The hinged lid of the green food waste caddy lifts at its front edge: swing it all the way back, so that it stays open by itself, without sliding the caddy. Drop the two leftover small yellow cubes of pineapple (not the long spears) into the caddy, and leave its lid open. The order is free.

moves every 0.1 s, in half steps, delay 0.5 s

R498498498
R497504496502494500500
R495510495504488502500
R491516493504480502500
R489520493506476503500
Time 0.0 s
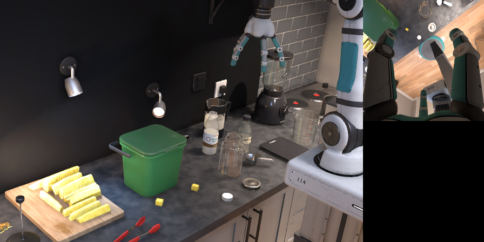C524 R579624662500600500571500429158t500410647i585472647m553573647r447573647l415472647e626553572

R487526490508472503500
R485528490510466503500
R483530488510464501500
R483530488510464501500
R485530490510464501500
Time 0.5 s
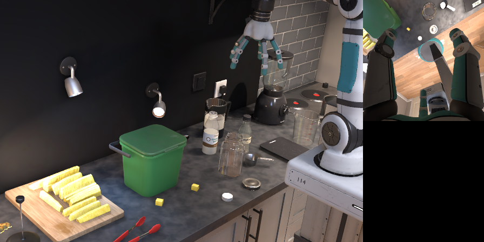C524 R578627661499600502578502438158t500410647i585472647m553573647r447573647l415472647e626552571

R485530490510464501500
R483532490510464501500
R483532488510464501500
R483532488510464501500
R485530490510462499500
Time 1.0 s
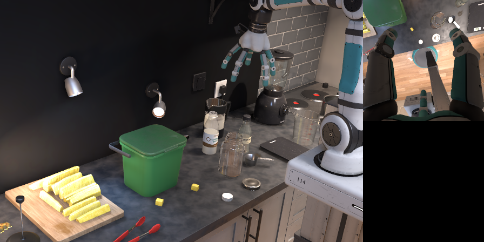C524 R574635659495599510593508465158t500410647i585472647m553573647r447573647l415472647e627552568

R485530490510462499500
R483532490510464499500
R483532488510466499500
R483532488510464497500
R485532490510464497500
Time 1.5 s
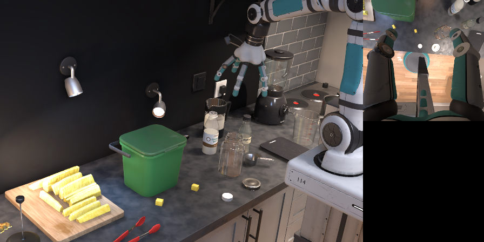C524 R570644657490598516599510500158t500410647i585472647m553573647r447573647l415472647e628552565

R485532490510464497500
R485532490512464498500
R483532490512464498500
R483532490512464498500
R485532490512466498500
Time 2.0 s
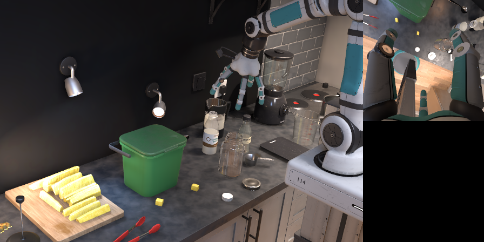C524 R565653655485597521594507534158t500410647i585472647m553573647r447573647l415472647e628552565

R485534488513466496500
R483532488513464496500
R483532490513464496500
R485532490513466496500
R485534490515466496500
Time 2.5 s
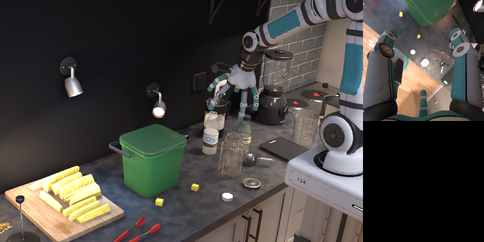C524 R561662653480595526577499564158t500410647i585472647m553573647r447573647l415472647e627552566

R485534490515466496500
R485534488515466494500
R483534490515466494500
R483534490515464494500
R485534490515466494500
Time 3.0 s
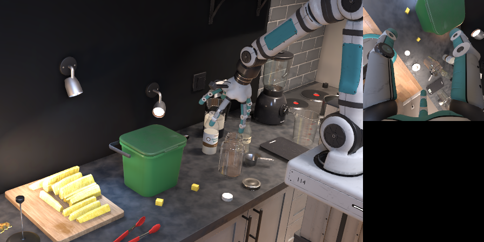C524 R557671650475592530553487584158t500410647i585472647m553573647r447573647l415472647e625552568

R485534490515466494500
R483534490515466494500
R483534490515466494500
R485536488517466494500
R485536488517468492500
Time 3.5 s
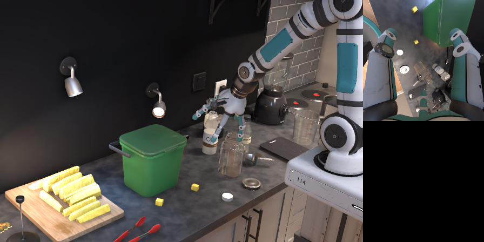C524 R552680648470589534522472594158t500410647i585472647m553573647r447573647l414472647e621553572

R483536490517468492500
R481536490517468492500
R483536488517468492500
R483536488519468492500
R483538490519468492500
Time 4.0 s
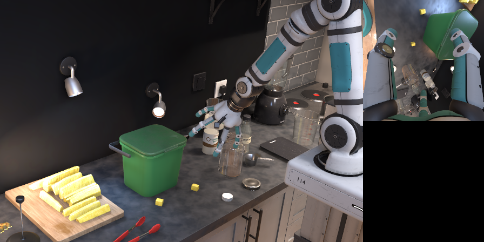C524 R548690646464586536490458590158t500410647i585472647m553573647r447573647l414472647e615555578

R483540490517468492500
R485538490517468492500
R485538490519468492500
R483540490519468492500
R483542490519470490500
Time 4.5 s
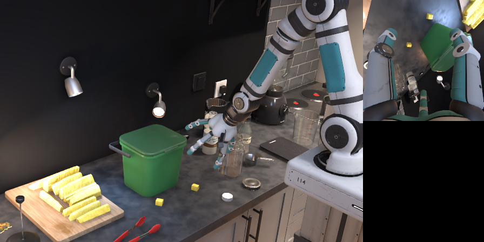C524 R543700643460583539461446575158t500410647i585472647m553573647r447573647l414472647e606558584

R483544492521470491500
R483544492521470493500
R483546492519470492500
R483548492519470490500
R483550494519472492500
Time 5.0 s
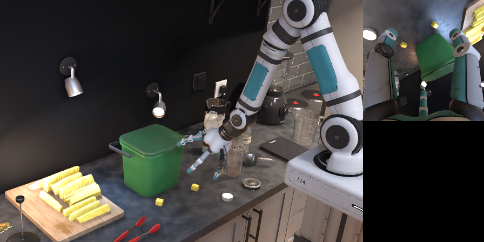C524 R539710641454580540438440550158t500410647i585472647m553573647r447573647l414472647e596565592

R484548498517478494500
R488542500511486495500
R492530501506492497500
R496516499
R500506498502498500500
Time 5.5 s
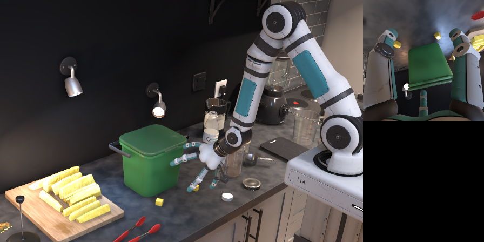C524 R534723640450576541423439518158t500410647i585472647m553573647r447573647l414472647e584575599

hold
hold
hold
hold
hold
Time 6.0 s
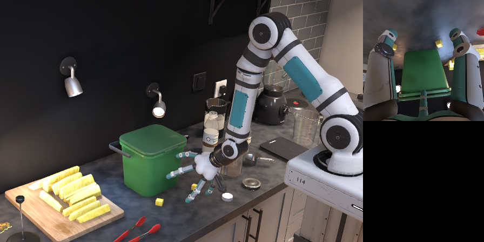C524 R531732640448575541420441506158t500410647i585472647m553573647r447573647l414472647e577585603

R502496496
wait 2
R500500500
R491498505
R483496510
R478496511
R478496511
R485496510
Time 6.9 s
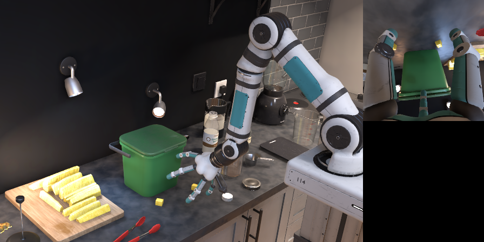C524 R531732640448574542420440505158t500410647i585472647m553573647r447573647l414472647e577585603

R491496509
R497492506
R500488502
R500482500
R500478498
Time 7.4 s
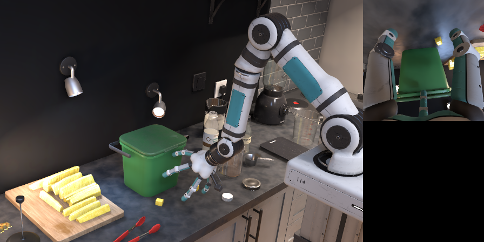C524 R527731642448574541420440505158t500410647i585472647m553573647r447573647l414472647e576585603

R498474500
R496468503
R493460507
R489452511r499501499
R486444514
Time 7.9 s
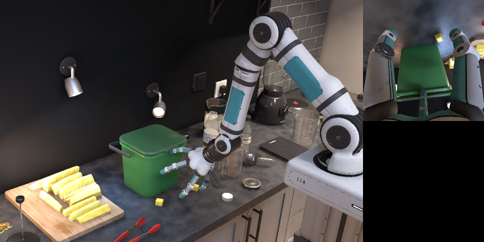C524 R525729644448574541420440505158t500410647i585472647m553573647r448572647l414472647e577584603

R481438520r499502499
R477430525
R470424530t500502500i498501500m499499500r501499500l502501500
R461418539t500503501i495502502m497496502r503495502l505502502
R454418547502500498500t500512504i483506505m489485505r511484505l517506505
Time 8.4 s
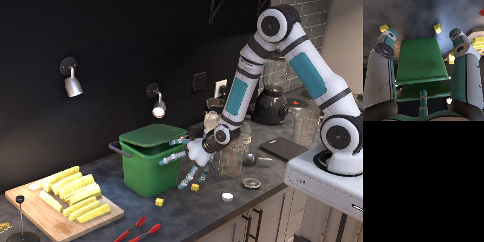C524 R523720646448574542420440505158t500410647i585472647m553573647r448572647l414472647e582577599

R449422554t500525505i465511505m478470505r522470505l535511505
R442430559t500529504i459513503m475465503r525466503l541513503
R440442563t500531500i455514496m473462496r527463495l545514496
R438454563502500498500t500523496i469510492m481473492r519474492l531510492
R440464563t500489496i513496495m508511495r492512495l487496495
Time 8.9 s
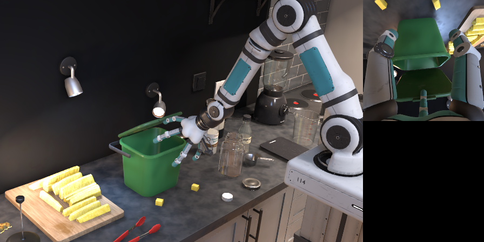C524 R516701653447574542420440505158t500412647i584473647m552572647r448571647l416473647e591568593

R442474559t500494496i521493498m513518498r486519498l479493498
R449482552t500491497i525492500m515522500r484522500l475492500
R456488545t500505498i508497499m505507499r495507499l492497499
R465494538t500499499i505498499m503504499r497504500l495498499
R470496530t500499500
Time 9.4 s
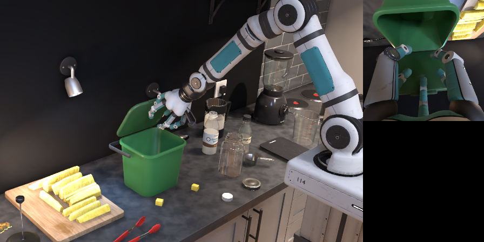C524 R500684670449575542419442505061t500450651i532490649m520527649r481526648l468490649e590569595

R475496525t500495500i506498500m503505500r497505500l494498500
R479496520502500500500t500492500i508498500m505507500r495507500l492498500
R491498511t500490500i510497500m506509500r494509500l490497500
R498498502t500490500i510497500m506508500r494508500l491497500
hold
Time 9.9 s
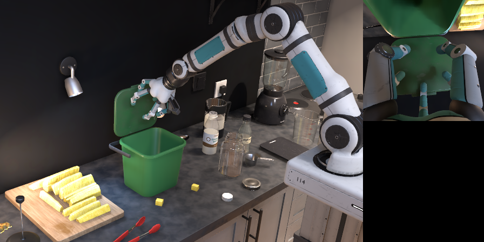C524 R486680684449575543419442504096t500444646i553483647m533545647r467545646l447483647e583578601

Rt500497500
Ri501500500
Rl499500500
R503496494t500506500i498501500m499498500r501498500l502501500
R511492479499498496500t500509500i495502500m497495500r503495500l506502500
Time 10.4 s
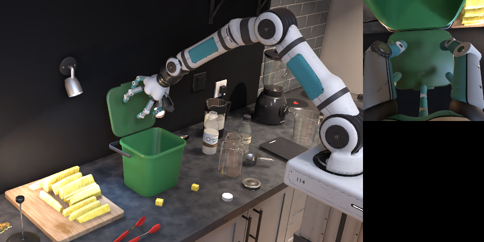C524 R482680688449574543419442504119t500432647i564479647m539554647r461555647l436479647e581581604

R519490460497496490500t500512500i491503500m495493500r505492500l509503500
R530494437496492485500i489503500m493491500r507491500l511503500
R536502420494490483500t500505500i489503500m493491500r507491500l511504500
R542516410495488479500t500503500i489503500m493490500r507490500l511504500
R542530409495488479500t500504500i489504500m493490500r507490500l511504500
R542542409495488479500t500505500i489504500m494491500r506491500l510503500
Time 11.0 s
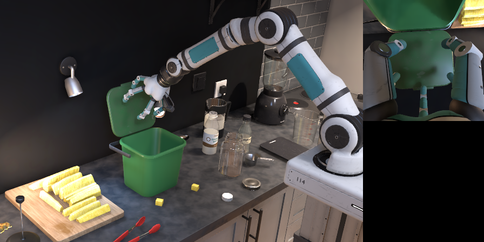C524 R483680687450575543418443504119t500434647i566479647m540555647r460555646l435479647e581580603

R541548412495488479500t500508500i495502500m497496500r503496500l505501500
R541556414495486479500t500506500i496501500m498497500r502497500l504501500
R539562418492486481500t500505500
R536570424494486481500t500505500
R533574428495486479500t500509498i488504497m492490497r508490497l512504497
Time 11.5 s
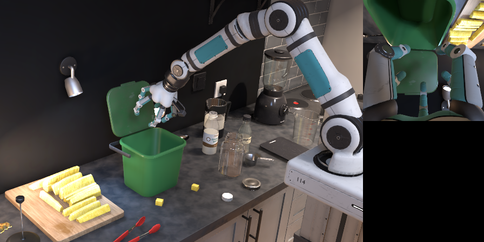C524 R492683666459584535410457498091t500444647i550483647m531542647r469542647l451484647e586572594

R531580433495488479500t500501500i499500500m499499500r501500500l500501500
R528586441494488481500t500500501l498500500
R522594452494488481500t500498501
R516598468495490479500
R505596489494492481500i501500500
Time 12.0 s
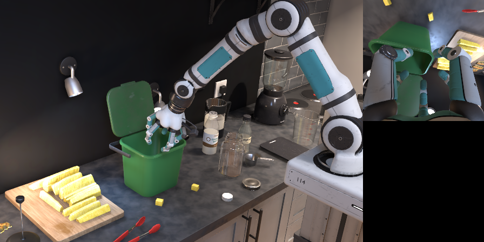C524 R503699644471592527404473488077t500452647i544486647m527537647r473537647l457486647e584571589

R497586508496496485500m501501500r499500500
R492564519497500490500
R491540521497500494500
R496518516499500496500
R499508508
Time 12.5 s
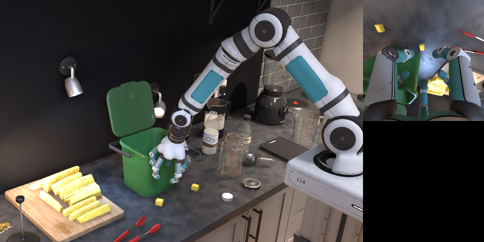C524 R510724630486597520403491478073t500455647i542486647m526536647r474536646l458487646e572581590

hold
hold
R500500500
R499512504t500504500i497501500m498497500r502497500l503501500
R499528508500502500500t500505500i495502500m497496500r503496500l504501500
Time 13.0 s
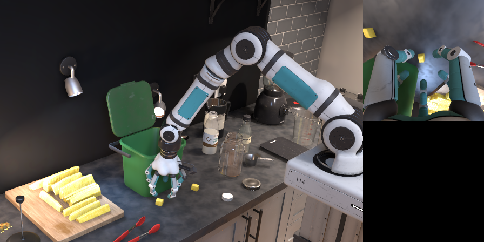C524 R508739634496599517403500477074t500455647i542486647m526536647r474536646l457487646e564595596

R497542512t500505500
R496548514500502500500t500505500i496502500m497496500r503496500l504501500
R498546514t500505500i495501500m497496500r503496500l504501500
R499540510t500505500i495501500m497496500
R499532506t500505500i495501500m497496500r503496500l504501500
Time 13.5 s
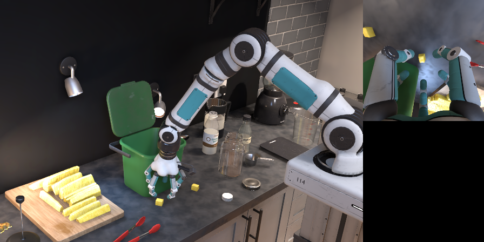C524 R507741635496598517403500477073t500456647i542486647m526536647r474536646l458487646e563596596

R501522504500502502500t500505500i496502500m497496500r503496500l504501500
R502510502t500505500i496502500m497496500
R500502502t500505500i496502500m497496500r503496500l504501500
R500500502t500505500i495501500m497496500r503496500l504501500
R500500502t500505500i495501500m497496500
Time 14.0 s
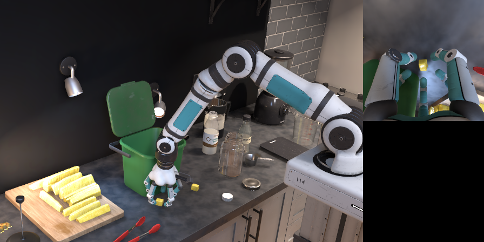C524 R506753638497599517402500478057t500464647i535488646m522530647r478530646l463488646e559607600

R500500502t500505500i495501500m497496500r503496500l504501500
R500500502t500505500i495502500m497496500r503496500l504501500
R500500500t500505500i495502500m497496500r503496500
Rt500505500i495502500m497496500r503496500l504501500
Rt500505500i495502500m497496500r503496500l504502500
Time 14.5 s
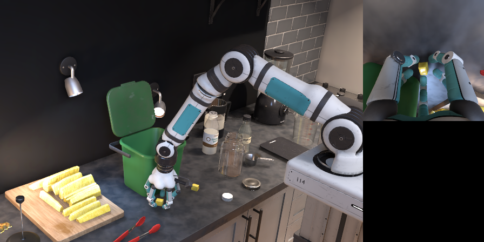C524 R506756639496599516402499479044t500472647i529491647m518525647r482525647l469490646e558610601

Rt500505500i495502500m497496500r503496500
R502496498t500503500i495502500m497496500r501500500l504502501
R505484491t500500499i500500499m497496499r500500499l504501500
R508468483500498500500t500499499m497495500l504501500
R509446473500496500500m497496500l505502500
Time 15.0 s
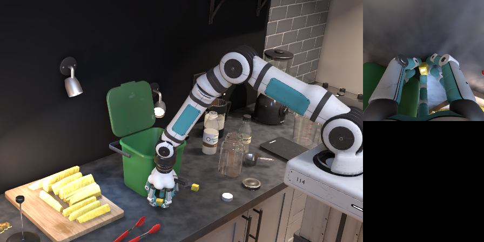C524 R505757640496599516402499479030t500479647i522493647m514519647r486519647l473491646e558611601

R512428469500496500500m500500499l505502500
R512410469498496502500m501501499l505502500
R511398473496496501500l506502500
R508390485t500504498i496501498m495494498r503496498l505501497
R502390500496500499500t500508496i490503495m491489494r507491495l510503494
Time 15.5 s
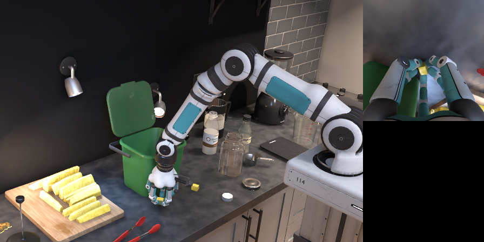C524 R506754638496599516402499479024t500481647i519494646m510514647r486519647l479493647e559607600

R494392517494502501500t500511494i486504492m488485490r509487492l513504490
R490396535494504501500t500510495i488504494m489487491
R483408556496508501500r508489493l513505492
R477422574496510501500i492501496
R471446587494510501500l512505493
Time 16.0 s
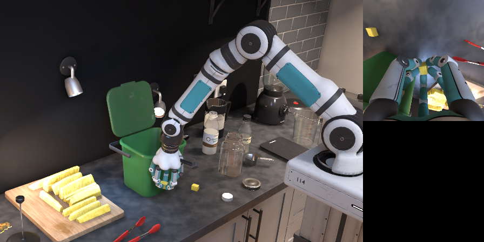C524 R509730631494599515403498475023t500481646i520494646m510513647r487519646l484495647e568587593

R468470595494510501500t500507497i496498499m492493494r504493497l508504496
R470502597496510501500
R470526593498510504500m491493494
R476548576498508504500t500508496m491492494r505492496l509504495
R483560554500506502500t500509495i494499497m490491492r506491494l511505493
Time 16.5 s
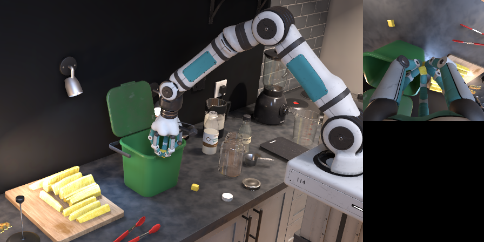C524 R505705642493599511402496480019t500482646i516496644m509510646r488517645l485495646e577579594

R490558533500504502500t500510495i492499497m489490492r507490494l512505493
R494544517i492499496m488489491r507489494l513506493
R499522506t500509495i494498497m489491492r505491495l510505494
R502506500t500507496i497497499m491493494r504493496l508504495
hold
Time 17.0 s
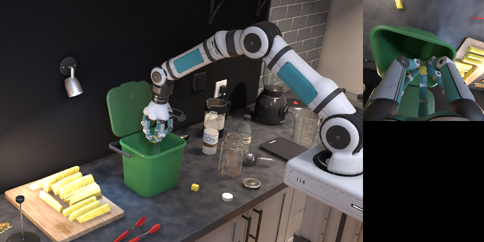C524 R496707667493600506401493489019t500481646i516496645m509510646r488517646l484495646e571595608

Rm490494494
Rt500506497i497498499m493495495r503495497l507503496
R500496498t500502499i499500500m498498499r501498499l502501499
R500492498t500499500i501500500m501500500r500501500l499500500
R500486498m500501500
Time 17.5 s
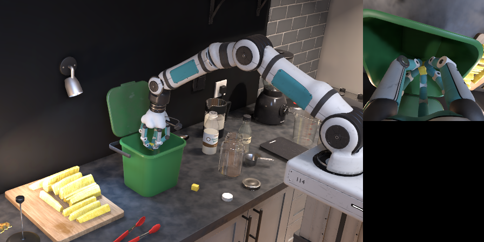C524 R494717672492600506401493491019t500482646i516495644m509510646r488516646l484495646e568604612

R504482499t500499500i501499500m500501500r499501500
R516474498500502500500t500499500i501499500l499500500
R531464496500504500500t500497500i503499500m501503500r498502500l497499500
R549454494500508500500t500494500i507497501m505509500r496505500l491497500
R566450492498510500500t500490500i512496501m508513500r494509500l489497500
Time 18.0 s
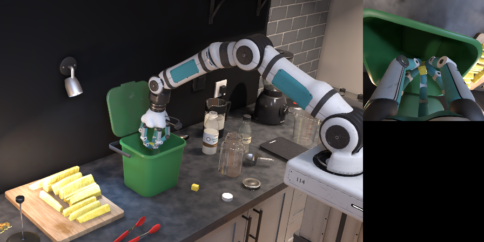C524 R494716672492599506401493491022t500480646i517495645m510511647r487518646l483494646e568604612

R584454490498514500500t500488500i514495501m509514500r493511500l488496500
R596466492498516498500t500488500i514495501m509513500r492511501l488496500
R602484491498516498500t500488500i514495501m508511500r492511501l488496500
R604500491498518498500t500489500i513496501m508511500r493510501l488496500
R602520489498518498500i508497500
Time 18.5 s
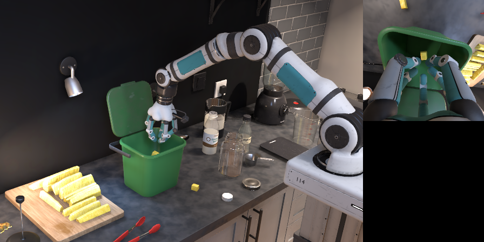C524 R502707672492599507400492495031t500475646i521493645m512516646r484521646l478492646e573595610

R596538490498518498500i504499500r498503500
R584556490498518498500m501502500r500500499
R569572493498516498500r501499500
R547586494498512500500r501499500
R527594495500508500500
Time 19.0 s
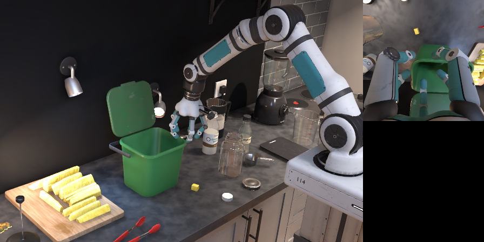C524 R528702670493600507401493510070t500457646i541487647m525533646r474536647l461487646e587579607

R504594497500504498500
R488586498
R482564498500500500500
R484542498
R488522497
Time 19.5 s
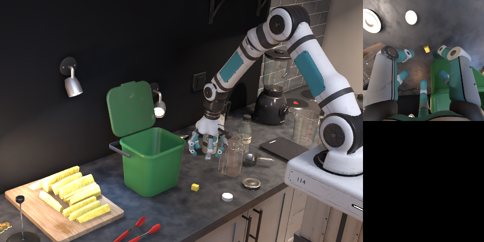C524 R546721668495600505403494524074t500455646i543486646m526536646r473537647l457486646e591580612

R494510497
hold
R500500498
hold
hold
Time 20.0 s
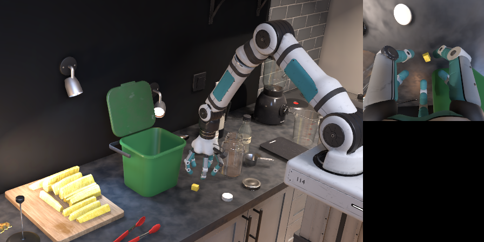C524 R543739668496600505403495525074t500455646i543486646m526536646r474537647l457486646e584593619

R494512499500498500500t500501500i499500500m499499500r501499500l501501500
R490528499t500505500i495501500m497496500r503496500l504502500
R488544498500498500500
R488550500t500505500i496502500m497496500r503496500l504501500
R492550501t500505500i496502500m497496500r503496500l504501500
R494542501t500504500i496502500r503496500l504501500
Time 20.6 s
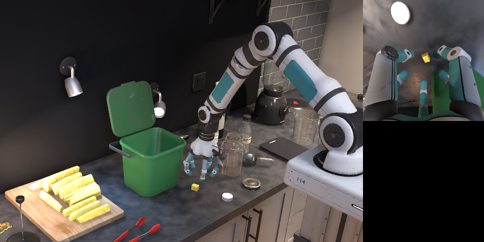C524 R542740668496600505403494525074t500455646i543486646m526536646r474537647l457486646e583595619

R498532500t500504500i496501500m497496500r503496500l504501500
R500522498t500504500i496501500m497496500r503496500l504501500
R500510498t500504500i496501500r503496500l504501500
Rt500504500i496501500m497496500r503496500l504501500
R500498498t500504500i496501500m497496500r503496500l504501500
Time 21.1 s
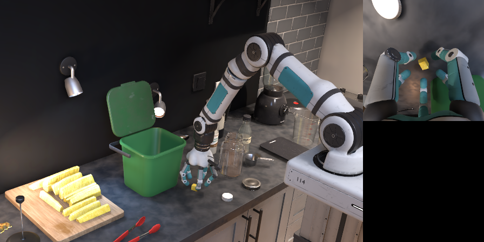C524 R539753669496600505403495524061t500462646i537488646m523531646r477531647l462488646e579604623

Rt500504500i496501500r503496500l504501500
Rt500504500i496501500m497496500r503496500l504501500
Rt500504500i496501500m497496500r503496500l504502500
Rt500504500i496502500r503496500l504502500
Rt500504500i496502500m497496500r503496500l504502500
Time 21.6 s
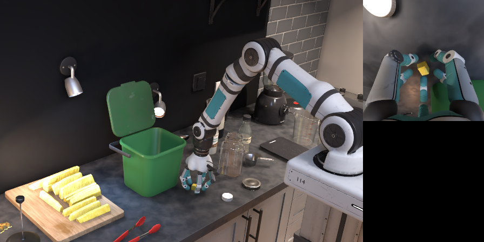C524 R539757669495600505403494524048t500468646i532490646m519526646r482526647l468489646e577609624

Rt500504500i496502500m497496500r503496500l504501500
Rt500504500i495501500m497496500r503496500l504501500
Rt500504500i495501500m497496500r503496500l504501500
Rt500504500i495501500m497496500r503495500l504501500
Rt500499500i495502500m497496500r500499500l504501500
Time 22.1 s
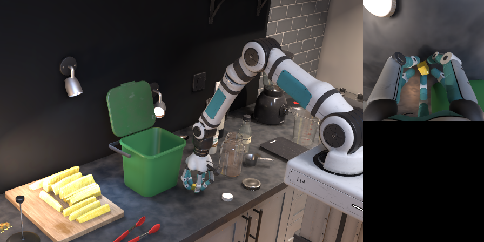C524 R539757669495600505403494524035t500474646i526492647m515521646r486520647l473492646e577609624

Rt500499500i495502500m500500499l504501500
Ri495502500r500500499l504502500
R504492497i495502500l504502500
R513476496i499500499m501501500l505502500
R521454495500502500500t500502499i497501498m499499500r502497499l502500499
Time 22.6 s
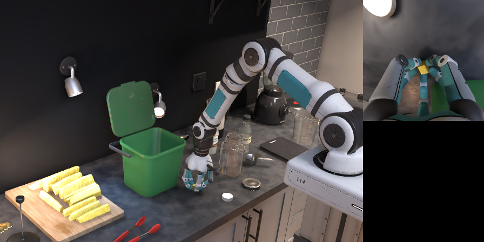C524 R539757669495600505403494524025t500479647i520493647m512517647r489516648l479493646e577609624

R525432493500504500500t500506497i491502495m495494497r506492495l508502495
R525414493t500510495i485504492m492489493r509487492l513504492
R523400495502502500500t500511495i484505491m492488492r509487491l514505491
R513392496m493490493
R498388498i486503492m493493496l514504492
